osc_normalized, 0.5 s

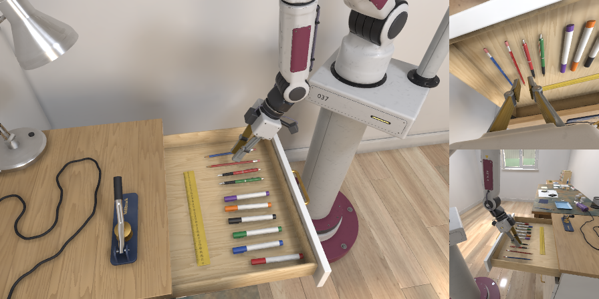R 391 -191 69, 31 -36 -88, 75 66 -1, 20. Camera 971 168 804, -56 -39 -73, -58 81 1

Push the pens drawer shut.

[-0.004, 0.694, 0.182, 0.155, 0.048, -0.134, 0.72]
